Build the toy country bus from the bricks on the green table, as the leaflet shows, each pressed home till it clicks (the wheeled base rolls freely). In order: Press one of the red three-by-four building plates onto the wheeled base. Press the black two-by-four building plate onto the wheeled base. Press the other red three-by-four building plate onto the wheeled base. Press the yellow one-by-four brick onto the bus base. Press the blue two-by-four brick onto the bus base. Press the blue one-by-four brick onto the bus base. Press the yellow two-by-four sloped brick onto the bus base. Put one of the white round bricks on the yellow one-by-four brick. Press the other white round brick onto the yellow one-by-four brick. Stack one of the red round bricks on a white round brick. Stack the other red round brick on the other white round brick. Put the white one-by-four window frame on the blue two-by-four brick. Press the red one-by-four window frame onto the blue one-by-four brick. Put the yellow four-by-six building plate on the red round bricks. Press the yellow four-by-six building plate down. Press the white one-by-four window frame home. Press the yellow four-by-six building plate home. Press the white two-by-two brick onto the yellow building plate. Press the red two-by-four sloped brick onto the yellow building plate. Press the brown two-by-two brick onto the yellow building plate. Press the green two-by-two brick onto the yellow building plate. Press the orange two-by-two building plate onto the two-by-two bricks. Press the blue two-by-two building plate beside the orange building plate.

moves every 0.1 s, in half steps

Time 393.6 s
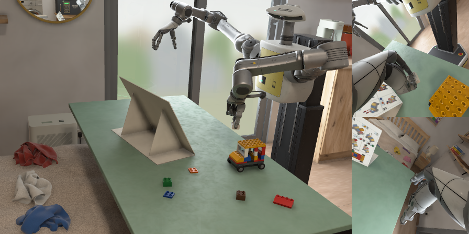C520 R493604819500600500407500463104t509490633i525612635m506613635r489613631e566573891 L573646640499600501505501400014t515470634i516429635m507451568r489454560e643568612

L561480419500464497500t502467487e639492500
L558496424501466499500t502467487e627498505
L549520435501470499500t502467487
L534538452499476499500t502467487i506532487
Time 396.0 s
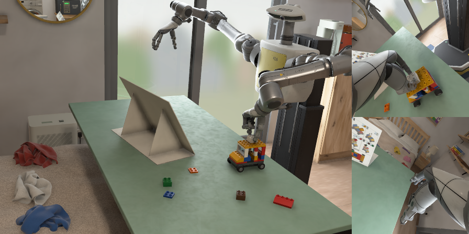C520 R493604819500600500407500463104t509490633i525612635m506613635r489613631e566573891 L586654624499600500534501406014t515470634i516429635m507451568r489454560e664570611

L497510497t501467487
L497508497t501467487
Lt501467487
L499504493t501467487
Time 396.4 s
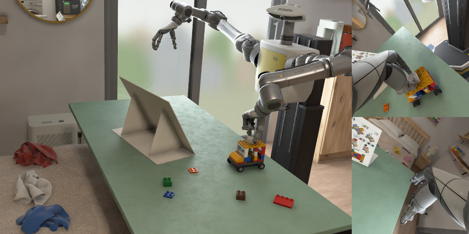C520 R493604819500600500407500463104t509490633i525612635m506613635r489613631e566573891 L586655624499600500534501406014t515470634i516429635m507451568r489454560e664571611

Lt500467487
L497504497t500468487i506533486
L496506501t500468487
L496506501t500468487
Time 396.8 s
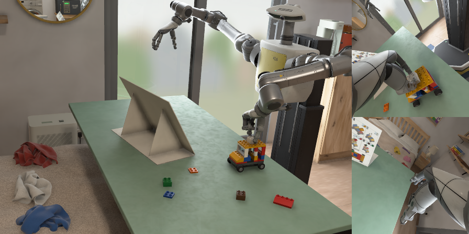C520 R493604819500600500407500463104t509490633i525612635m506613635r489613631e566573891 L586655624499600500534501406014t515470634i517429635m507451568r489454560e664571611

Lt500467487i505532486
L497506497t500467487
L499508496t500467488
L497512497t500467488
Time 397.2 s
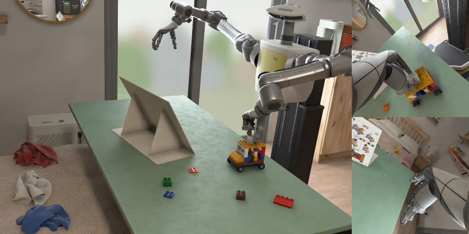C520 R493604819500600500407500463104t509490633i525612635m506613635r489613631e566573891 L586655624498600500534501406014t515470634i517429635m507451568r489454560e664571611

L497518497t500467488
L499524496t500467488
L499526496t500467488
L500528497t500467488i505531487
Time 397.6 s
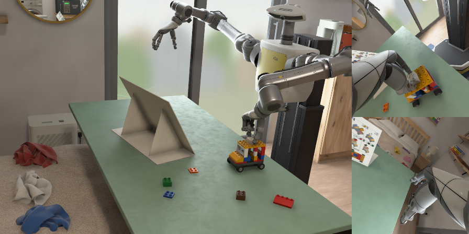C520 R493604820500600500407500463104t509490633i525612635m506613635r489613631e566573891 L586656624498600500534501406014t515471634i517430635m507451568r489454560e663571611

L500530497t503467488
Lt503467488
Lt503467488i503531487
Lt504467488
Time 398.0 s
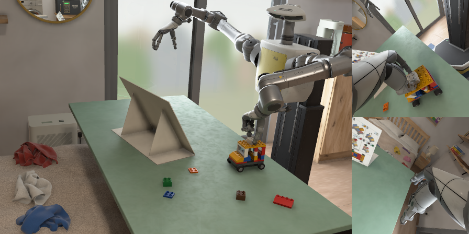C520 R493605820500600500407500463104t509490633i525612635m506613635r489613631e566573891 L586656624498600500535501406014t515471634i517430635m507451568r489454560e663571610

Lt504467488
L502526496t503467488
L502520496t504467488
L500516494t504467488
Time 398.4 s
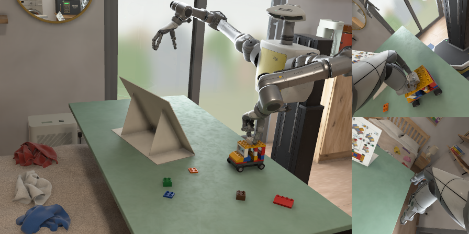C520 R493605820500600500407500463104t509490633i525612635m506613635r489613631e566573891 L586656624498600500534500406014t515471634i516430635m507451568r489454560e663571611

L499510496t504467488
L500506497t504467488
L502506496t504467488
Lt504467488
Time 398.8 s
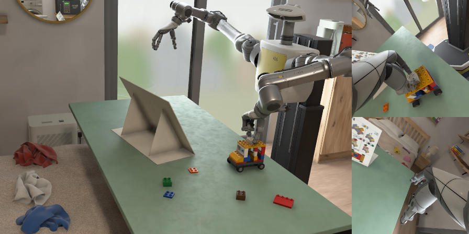C520 R493604819500600500407500463104t509490633i525612635m506613635r489613631e566573891 L586656624498600500534501406014t515471634i516430635m507451568r489454560e663571611

Lt504467488
Lt504467488
Lt504467488
Lt504467488
Lt502476493i504523492
L499506496t501493499i501507499
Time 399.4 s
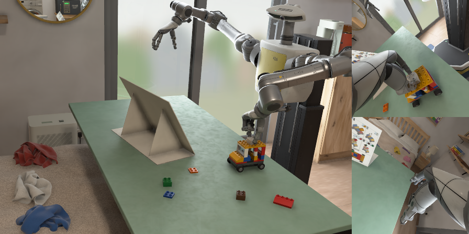C520 R493604819500600500407500463104t509490633i525612635m506613635r489613631e566573891 L586656624498600500534501406014t515471634i516430635m507451568r489454560e663571611

Lt500501500i500499500
L499506496
hold
Lt500501500i500500499
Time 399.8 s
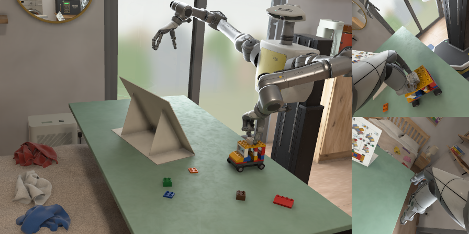C520 R493604819500600500407500463104t509490633i525612635m506613635r489613631e566573891 L586656624498600500534501406017t515473634i516427635m507451568r489454560e663571611

L499500499t500503500i500498500
L499488499t499507500i500493500m500501504r500501504
L497476497t499505500m500502507r500501506
L497472497t500502500i500497500m500502508r500501506
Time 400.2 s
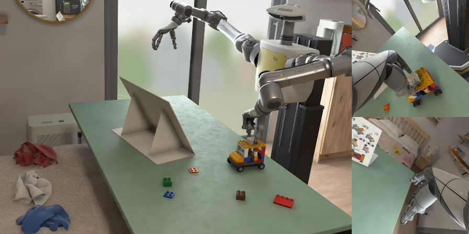C520 R493604819500600500407500463104t509490633i525612635m506613635r489613631e566573891 L587654624499600500534501406024t514478634i516423635m507452570r489455563e665571611

L497474497m500500507r500501506
L497486497m500499505r500501505
Lr500501503
hold
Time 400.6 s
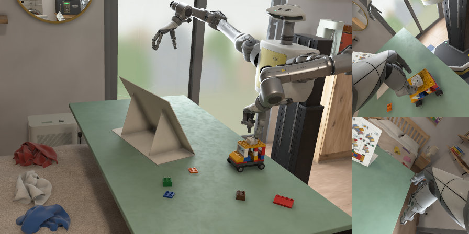C520 R493604819500600500407500463104t509490633i525612635m506613635r489613631e566573891 L586649624498600500534501406025t514478634i516421635m507453579r489456571e666570611

Lr500500501
hold
Lm499500501
L499502499
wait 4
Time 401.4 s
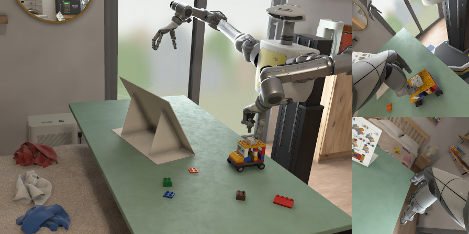C520 R493604819500600500407500463104t509490633i525612635m506613635r489613631e566573891 L587649624499600500534501406025t514478634i516421635m506453580r489456571e666570611

Le544506506
Le548514505
Le549518503
hold
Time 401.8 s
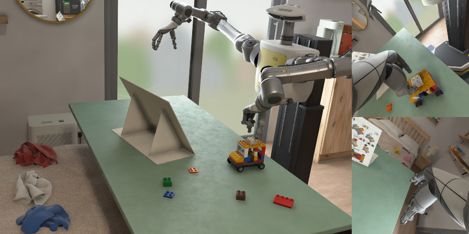C520 R493604819500600500407500463104t509490633i525612635m506613635r489613631e566573891 L587649624499600500534501406025t514478634i516421635m506453580r489456571e667574610

Le545510505
hold
Le544508506
Le542506507
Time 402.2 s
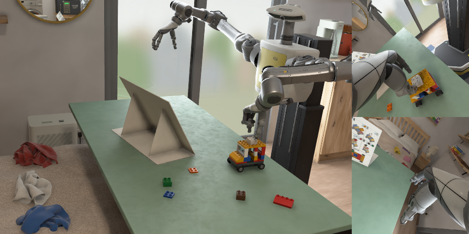C520 R493604819500600500407500463104t509490633i525612635m506613635r489613631e566573891 L586649624499600500534501406025t514478634i516421635m506453580r489456571e669578610

Le542506507
Le539504507
Le539502507
Le538498509
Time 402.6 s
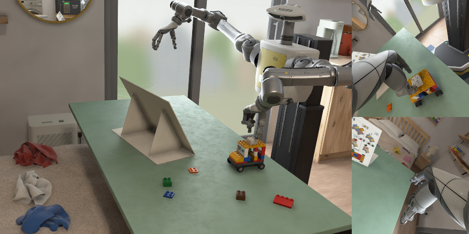C520 R493604819500600500407500463104t509490633i525612635m506613635r489613631e566573891 L587649624499600500534501406025t514478634i516421635m506453580r489456571e671583609

Le538498509
Le538498509
Le537500507
Le537502507
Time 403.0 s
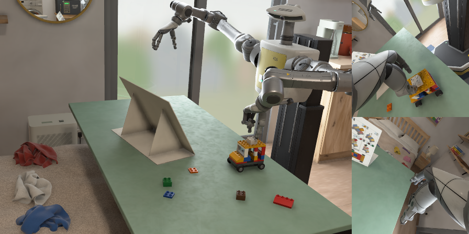C520 R493604819500600500407500463104t509490633i525612635m506613635r489613631e566573891 L587649624499600500534501406025t514478634i516421635m506453580r489456571e672590608

Le537504507
Le537508507
L494504497e537510507
L496504496e531496507
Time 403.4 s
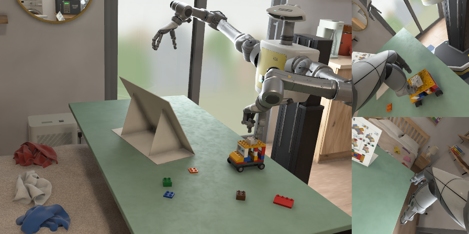C520 R493604819500600500407500463104t509490633i525612635m506613635r489613631e566573891 L587649624499600500534501406025t514478634i516421635m506453580r489456571e673600607

Le532472508
hold
hold
L497500494501498501500
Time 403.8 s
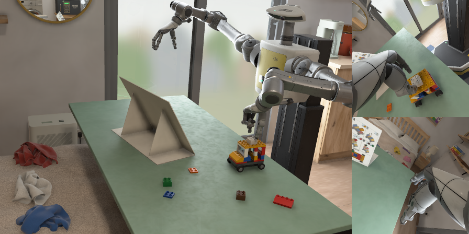C520 R493604819500600500407500463104t509490633i525612635m506613635r489613631e566573891 L587649624499600500534501406025t514478634i516421635m506453580r489456571e673602607

L498488483501492501500
L501476469500484500500
L506480442500474500500
L510494417500468500500
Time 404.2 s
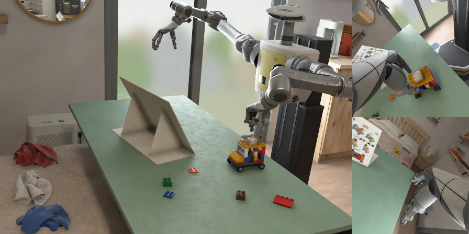C520 R493604819500600500407500463104t509490633i525612635m506613635r489613631e566573891 L588645615498600500547501412025t514478634i516421635m506453580r489456571e676598608

L514510403500466500500
L517520397500464500500
L517526397500464500500
L515528399499464499500
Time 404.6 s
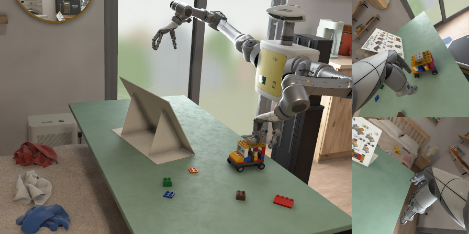C520 R493604819500600500407500463104t509490633i525612635m506613635r489613631e566573891 L593649595499600501568502427025t514478634i516421635m506453580r489456571e680595609

L517530400499464499500
L518534399499464499500
L520538397497474500500
L518538396497484500500e503498500
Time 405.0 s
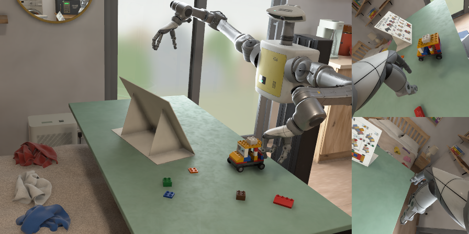C520 R493604819500600500407500463104t509490633i525612635m506613635r489613631e566573891 L596654578499600501581501442025t514478634i516421635m506453580r489456571e679599609

L520540395
L521542396
L519542403
L516536411
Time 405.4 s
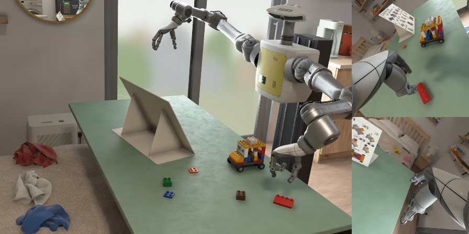C520 R493604819500600500407500463104t509490633i525612635m506613635r489613631e566573891 L601663556499600501583502444025t514478634i516421635m506453580r489456571e667610606

L511528427
L506522448
L501514469
hold
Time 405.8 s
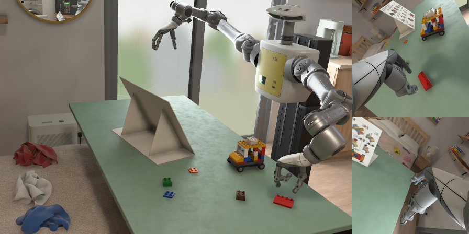C520 R493604819500600500407500463104t509490633i525612635m506613635r489613631e566573891 L603666548499600501583501444025t514478634i516421635m506453580r489456571e654613606

hold
hold
hold
hold
Lt500504500i500495500
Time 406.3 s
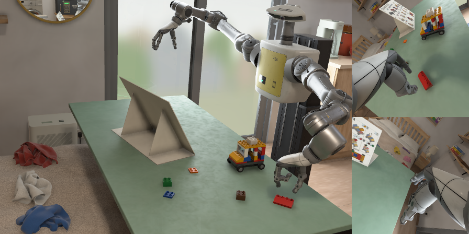C520 R493604819500600500407500463104t509490633i525612635m506613635r489613631e566573891 L603666548500600500583500444025t514478634i516421635m506453580r489456571e654613606

Lt499508500i500492500
Lt498510500i499489500
Lt498511500i499489500
Lt498509500i500491500
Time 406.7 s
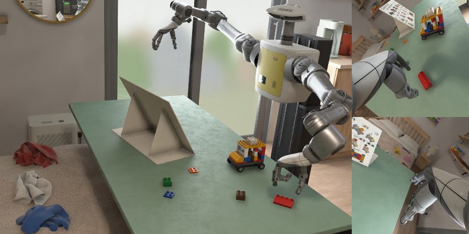C520 R493604819500600500407500463104t509490633i525612635m506613635r489613631e566573891 L603666548500600500583500444044t512491634i516407635m506453580r489456571e654613606

Lt499506500
hold
hold
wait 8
L500512500500496500500
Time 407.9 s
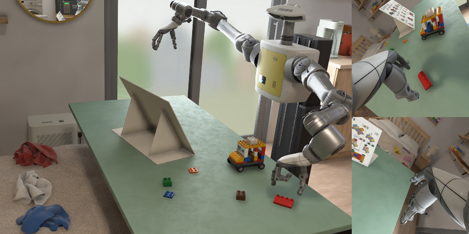C520 R493604819500600500407500463104t509490633i525612635m506613635r489613631e566573891 L603666548500600500583500444050t511495634i516404635m506453580r489456571e654613606

L504526516500492500500
L508544523500492500500
L505562517500490500500
L501568507501492501500
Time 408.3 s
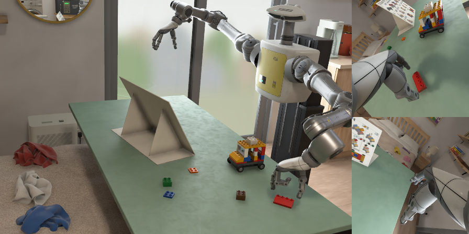C520 R494604819500600500407500463104t509490633i525612635m506613635r489613631e566573891 L604672552500600499586499448050t511495634i516404635m506453580r489456571e665616607

L497556500501496501500
L497536494
L499516493
hold
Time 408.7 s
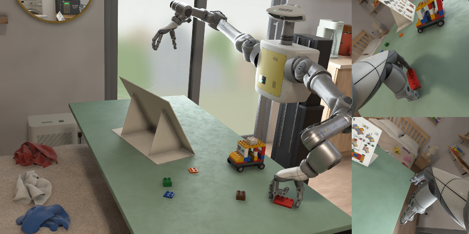C520 R493604819500600500407500463104t509490633i525612635m506613635r489613631e566573891 L604682553500600500587500451050t511495634i516404635m506453580r489456571e665620607

hold
hold
hold
Lt500497500i500505500
Lt501496500i500506500
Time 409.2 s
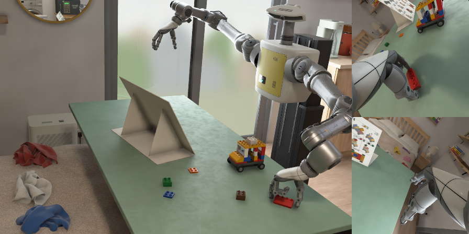C520 R493604819500600500407500463104t509490633i525612635m506613635r489613631e566573891 L604682553500600500587500451049t511494634i516405635m506453580r489456571e665620607

Lt501496500i500506500
Lt501496500i500506500
Lt501496500i500506500
Lt501496500i500505500
Lt500494500i500506500m500500499r500500499
Lt501480498i502519497m501500497r500500497
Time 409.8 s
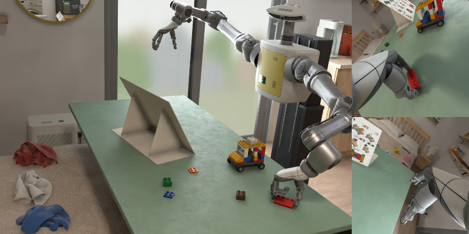C520 R493604819500600500407500463104t509490633i525612635m506613635r489613631e566573891 L604682553500600500587500451041t512490634i516413635m506453580r489456571e665620607

Lt502468495i503531493m501500496
Lt503465494i504533492r500500497
L497502494t503464493i504534492m500500497r500500497
L497500494t503464492i504534491m500500497r500500497
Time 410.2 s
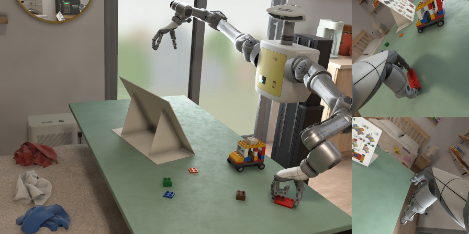C520 R493604819500600500407500463104t509490633i525612635m506613635r489613631e566573891 L604682553500600500587500451038t512488634i517415635m507453576r489456568e665620607

L497496494t503464492m500500497r500500497e538470500
L499492496t503465493m500500497r500499497
L499488496t503465493m500500497r500499497
L499482493t503465493m500500497r500499497
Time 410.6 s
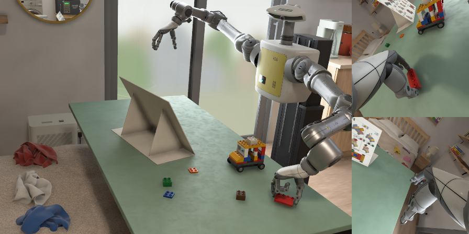C520 R493604819500600500407500463104t509490633i525612635m506613635r489613631e566573891 L605679553500600500587500451038t512488634i518415635m507453572r489455563e666618607

L497480494t503464492m500500497
L497482494t503464492m500499497r500499498
L497488494t503464492
Lt503465493r500499499
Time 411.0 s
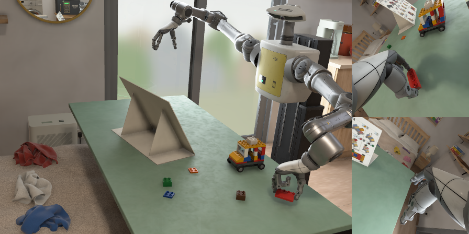C520 R493604819500600500407500463104t509490633i525612635m506613635r489613631e566573891 L604675553500600500587500451038t512488634i518415635m507452568r489454560e666616607

Lt503465493
Lt503465493
Lt503465492
L499490496t503465492
L499468496500502500500t503465492
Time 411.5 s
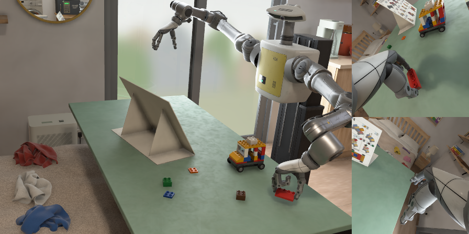C520 R493604819500600500407500463104t509490633i525612635m506613635r489613631e566573891 L604675553500600500587500451038t512488634i518415635m507452568r489454560e667615607

L494444508500508500500t504465493
L483428529500516500500t504465493
L477424551500522500500t504465493
L470434571501524499500t504465493
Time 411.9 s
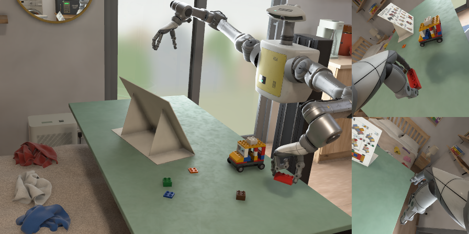C520 R493604819500600500407500463104t509490633i525612635m506613635r489613631e566573891 L602659559500600499582500442038t512488634i518415635m507452568r489454560e670608607

L464446585501526499500t504465493e555428512
L460456592503526500500t504465493e550432513
L460464595503526500500t504465493
L461468596503526500500t504465493
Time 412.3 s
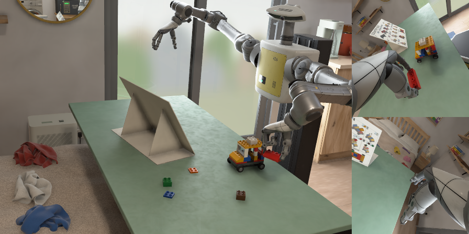C520 R493604819500600500407500463104t509490633i525612635m506613635r489613631e566573891 L595648579500600498569499428038t512488634i518415635m507452568r489454560e674600607

L459474598503526500500t504465493
L459476600501526501500t504465493
L458482602503526500500t504465493
L458486602503524500500t504465493
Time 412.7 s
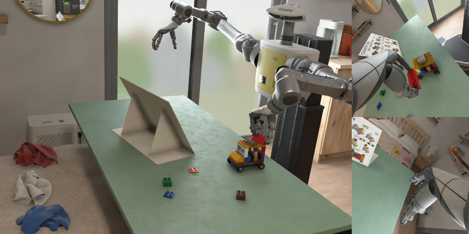C520 R493604819500600500407500463104t509490633i525612635m506613635r489613631e566573891 L587643601500600498554498416038t512488634i518415635m507452568r489454560e673600607

L459500598503524500500t504464493
L464516588504524502500t504464493e507490502
L471532565504520502500t504465493
L482540533501512501500t505464493
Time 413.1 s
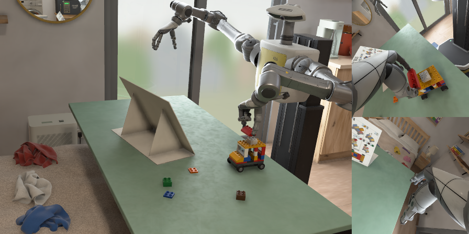C520 R493604819500600500407500463104t509490633i525612635m506613635r489613631e566573891 L581643618500600498541499409038t512488634i518415635m507452568r489454560e666604606

L493534510t505464493
L497518500501502501500t505464493
Lt505464493
Lt505464492
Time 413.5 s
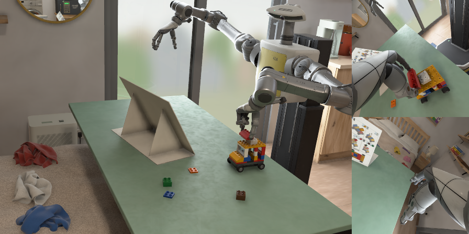C520 R493604819500600500407500463104t509490633i525612635m506613635r489613631e566573891 L580649621499600499537499407038t512488634i518415635m507452568r489454560e666607606

Lt505464492
Lt505464493
Lt505464493
Lt505464493
Lt505464492
Lt505464492
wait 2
L496508496504496502500
L496512496506492503500
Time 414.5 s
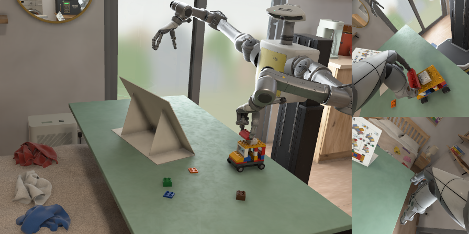C520 R493604819500600500407500463104t509490633i525612635m506613635r489613631e566573891 L579649622499600500538500407038t512488634i518415635m507452568r489454560e666607606

L496510496504494502500
hold
hold
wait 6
L496506496
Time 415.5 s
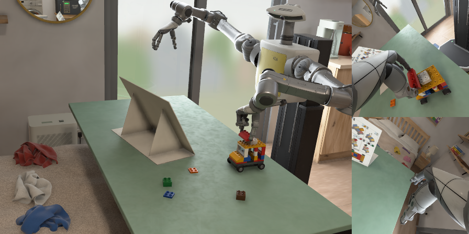C520 R493604819500600500407500463104t509490633i525612635m506613635r489613631e566573891 L579650622498600501540502408038t512488634i518415635m507452568r489454560e667607606

L495510494
L493516495
L496518496
L500518497
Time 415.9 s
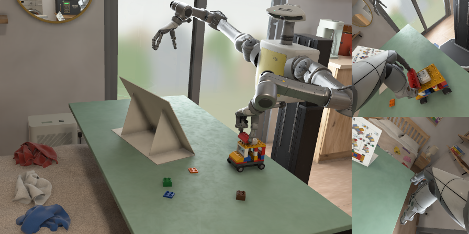C520 R493604819500600500407500463104t509490633i525612635m506613635r489613631e566573891 L579652621498600501540502408038t512488634i518415635m507452568r489454560e667609606

L501516499
L500514497
L497512497
L497510497
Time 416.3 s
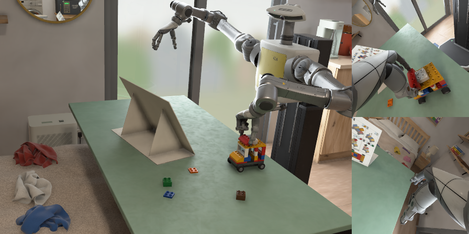C520 R493604819500600500407500463104t509490633i525612635m506613635r489613631e566573891 L580655622498600501540502408038t512488634i518415635m507452568r489454560e667609606

L497508497
L497506494
hold
hold
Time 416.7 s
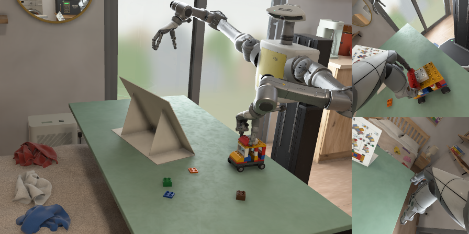C520 R493604819500600500407500463104t509490633i525612635m506613635r489613631e566573891 L580655621498600501540502408038t512487634i518415635m507452568r489454560e668610606

L496504498
hold
L496504498
L496506498
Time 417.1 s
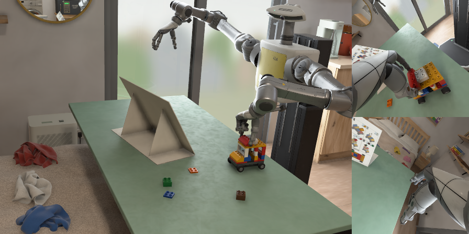C520 R493604819500600500407500463104t509490633i525612635m506613635r489613631e566573891 L580655622498600501540502408038t512488634i518415635m507452568r489454560e668610606

L496508496
L497512494
L496516496
L496522496
